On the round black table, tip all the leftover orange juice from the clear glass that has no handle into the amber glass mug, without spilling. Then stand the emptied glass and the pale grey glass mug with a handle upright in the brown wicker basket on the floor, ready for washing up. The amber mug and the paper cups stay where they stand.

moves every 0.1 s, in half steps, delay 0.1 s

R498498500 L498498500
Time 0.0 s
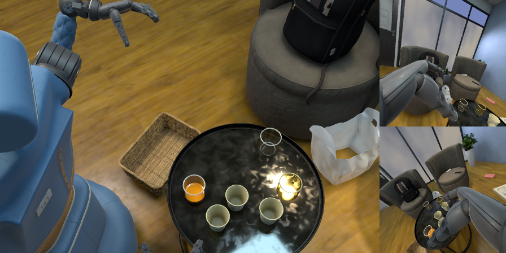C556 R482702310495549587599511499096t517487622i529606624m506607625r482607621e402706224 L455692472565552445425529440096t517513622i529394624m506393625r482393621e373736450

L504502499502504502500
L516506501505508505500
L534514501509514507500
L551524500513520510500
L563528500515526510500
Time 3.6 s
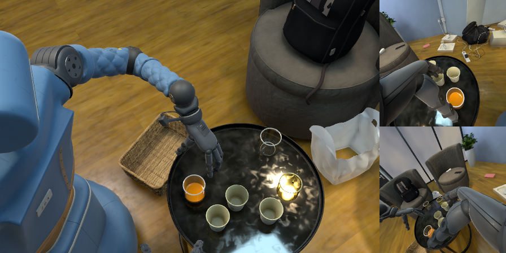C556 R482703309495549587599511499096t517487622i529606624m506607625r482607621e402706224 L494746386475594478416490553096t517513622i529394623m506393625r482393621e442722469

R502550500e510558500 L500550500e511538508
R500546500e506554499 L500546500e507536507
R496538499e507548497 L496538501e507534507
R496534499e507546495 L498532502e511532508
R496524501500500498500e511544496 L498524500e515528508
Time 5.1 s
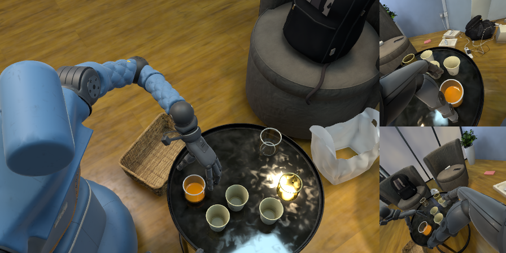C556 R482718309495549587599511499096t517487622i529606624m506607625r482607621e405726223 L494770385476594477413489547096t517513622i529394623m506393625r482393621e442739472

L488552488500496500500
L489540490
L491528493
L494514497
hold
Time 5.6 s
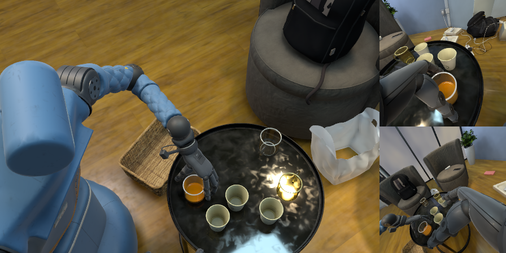C556 R482718309495549587599511499096t517487622i529606624m506607625r482607621e405726223 L491781382476594476412489546096t517513622i529394623m506393625r482393621e438743470

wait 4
L498494500
hold
hold
hold
Lt500496501i500504501m500505500r500505500
hold
Li500504501m500505500r500505500
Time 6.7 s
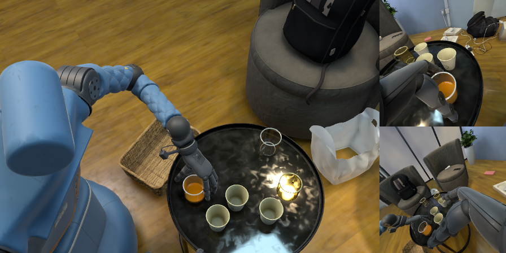C556 R482718309495549587599511499096t517487622i529606624m506607625r482607621e405726223 L491780382476594476412489546096t517512622i529395624m506394625r482394621e438743470

Lt500494501i499506500m500505500r500505500
Lt500492501m500505500r500505500
Li500504500m500505500r500505500
Lt500496500i500505500m500505500r500505500
Lt500497500i499505500m500505500r500505500
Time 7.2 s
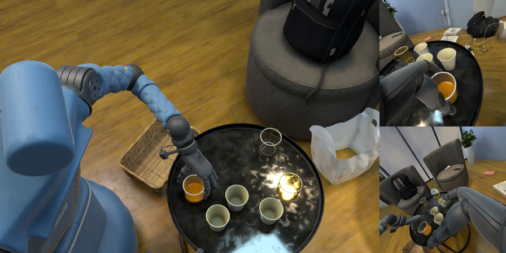C556 R482718309495549587599511499096t517487622i529606623m506607625r482607621e405726223 L491780382476594476412489546082t517502624i528404625m506403625r483403621e438743470

Lt500497500i500505500m500505500r500505500
Lt500496500i500505500m500505500r500505500
Li500505500m500505500r500505500
Lt500497500i500505500m500505500r500505500
Lt499501500i500501500m500501500r500506500
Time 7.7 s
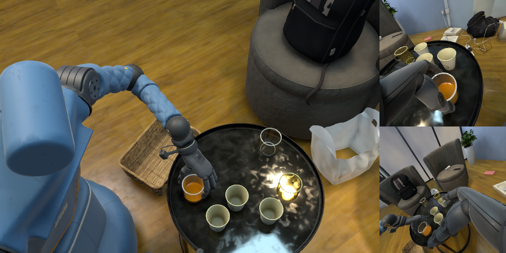C556 R482718309495549587599511499096t517487622i529606624m506607625r482607621e405726223 L491780382476594476412489546070t517497624i527411625m506410625r484411621e438743470

Lt500488500i500506500m500503500
Lt501473499i499513500m500506500r500502500
Lt502464496i499519499m500510499
L498490502t502468496i499520499m500511499
L496478501t503468495i498522498m500514498r500502500
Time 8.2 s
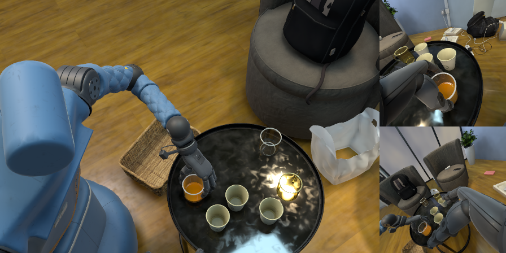C556 R482718309495549587599511499096t517487622i529606624m506607625r482607621e405726223 L491780382476594476412489546064t516492624i527412625m506410625r484416621e438743470

L495460503i498523498
L497442506t504469495
L514432512
L547436522502502498500
L574450530
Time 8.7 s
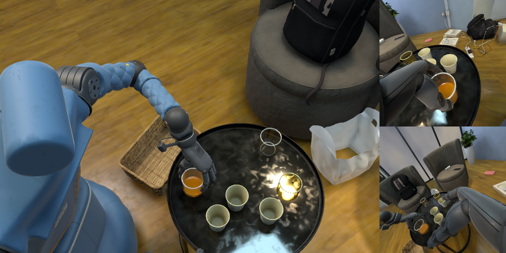C556 R482718309495549587599511499096t517487622i529606624m506607625r482607621e405726223 L493767384476594477412489546064t516492624i527413625m506410625r484418621e444738472

L590464533503504496500
L596474534503504496500
L598478534503504496500
L598478534505504497500
L598478534
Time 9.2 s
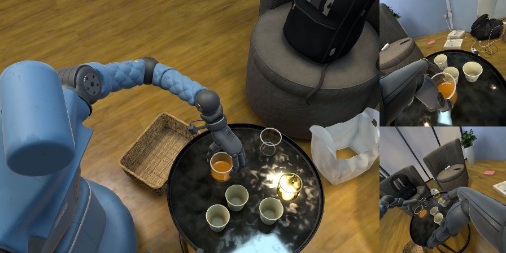C556 R482718310495549587599511499096t517487622i529606624m506607625r482607621e405726223 L517760392477595480413490549064t516492624i527413625m506410625r484418621e455734468

L598478534503502496500
L598478534503504496500
L599478530505504495500
L601480524507506493500t505469495
L601484516512512490500
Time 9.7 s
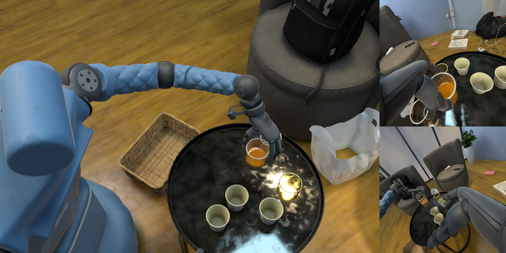C556 R482718310495549587599511499096t517487622i529606624m506607625r482607621e405726223 L545755401479596483415490551064t516491624i527413625m506410625r484418621e470729458

L603488504516516486500
L595492491519518485500
L582498479521522483500
L563502474521522483500
L543502472519518485500
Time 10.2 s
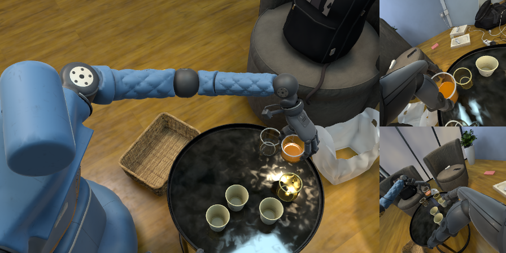C556 R482718310495549587599511499096t517487622i529606624m506607625r482607621e405726223 L572754401488599500423491563064t518492624i527412625m506411625r484418621e488716438

L528502478514514488500
L517502482509510491500
L510500489507506495500
hold
L496494499500500498500
